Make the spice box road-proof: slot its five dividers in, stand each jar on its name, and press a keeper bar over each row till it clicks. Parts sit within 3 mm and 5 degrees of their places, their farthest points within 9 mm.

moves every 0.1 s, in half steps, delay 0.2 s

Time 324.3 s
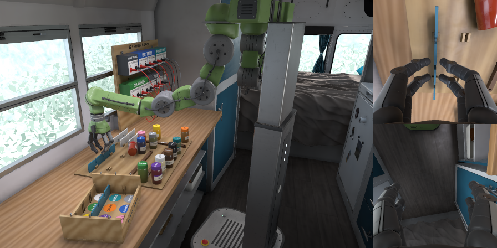C522 R616619685500600500413500550126t518426647i518574647m482574647r482426647e590582617 L399644526500600500596500473016t518516647i518484647m482484647r482516647e475584514

hold
hold
L501512498t500495500i500505500m500505500r500495500
L501526498
L501528498t500495500i500505500m500505500r500494500
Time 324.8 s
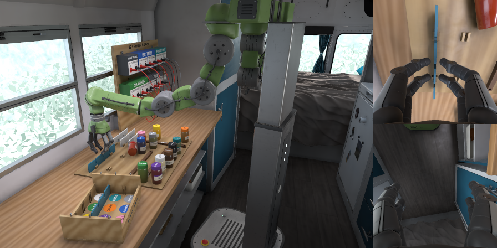C522 R616619684500600500413500550126t518426647i518574647m482574647r482426647e590582617 L399644525500600500596500473016t518516647i518484647m482484647r482516647e475585514

L500522497t500495500i500506500m500505500r500494500
L501512498t500495500i500505500m500505500r500494500
Lt500495500i500506500m500505500r500494500
Lt500497498i500506497m500506497r500494497
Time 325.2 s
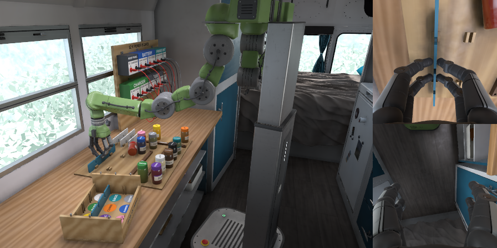C522 R616619684500600500413500550126t518426647i518574647m482574647r482426647e590582617 L399650525500600500596500473003t518510647i518490647m482490647r482509647e475586514

Lt500491495i500516492m500516492r500484492
Lt500484491i500524486m500524486r500476485
L500494497t500483490i500525485m500525485r500474484
L500474497t500483491m500525486
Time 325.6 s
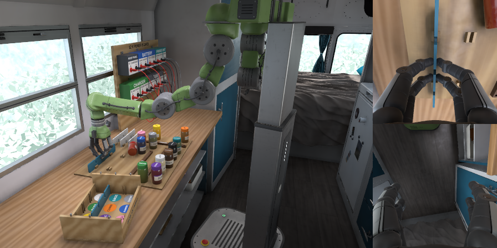C522 R616619684500600500413500550126t518426647i518574647m482574647r482426647e590582617 L399650525500600500596500473000t518508646i518492647m482492647r482508647e476586514

L502450494i500524486r500475485
L510430479500498500500t500484492r500475486
L519422460
L527430439501496498500
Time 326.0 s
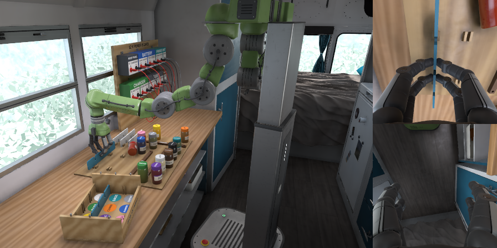C522 R616619685500600500413500550126t518426647i518574647m482574647r482426647e590582617 L399643524500600500596500473000t518507646i518492646m482492646r482507646e476584513

L533442420501494498500
L536456410498494499500
L538468405498494499500
L540478402500494497500
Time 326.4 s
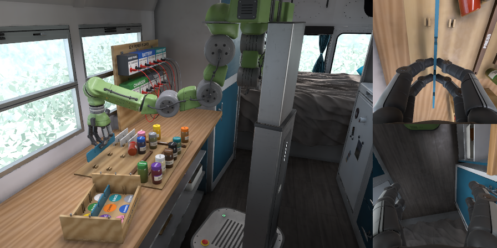C522 R616619684500600500413500550126t518426647i518574647m482574647r482426647e590582617 L405628510499600501597501476000t518507646i518492646m482492646r482507646e482582507

L542484401500494497500
L542488401498494499500
Re500502500 L542492401498494499500e528490468
L542496401498494499500
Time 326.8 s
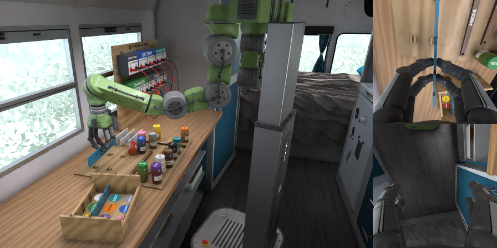C522 R616619684500600500413500550126t518426647i518574647m482574647r482426647e590582617 L414624490500600500598501481000t518507646i518492646m482492646r482507646e488581499

L542498401500492500500
L542500401500492500500
L542500401498494499500
L540502402498494499500
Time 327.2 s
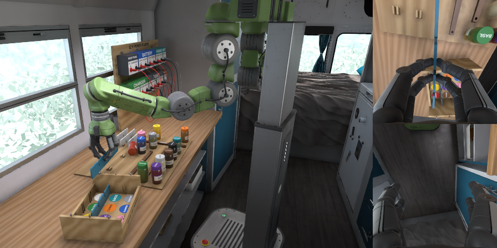C522 R616619684500600500413500550126t518426647i518574647m482574647r482426647e590582617 L423623468499600501599501486000t518507646i518492646m482492646r482507646e493580492

L539502404498494499500
L539504407498494499500
L538508414
L529512433500498500500
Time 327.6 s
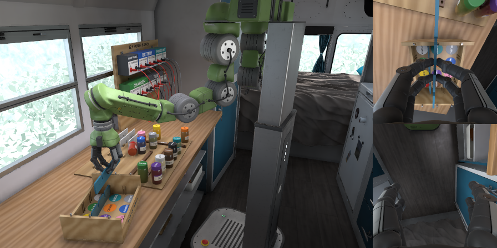C522 R616619684500600500413500550126t518426647i518574647m482574647r482426647e590582617 L431624447500600501600500490000t518507646i518492646m482492646r482507646e495580485

L520514453499498502500
L510508477
hold
L502498501
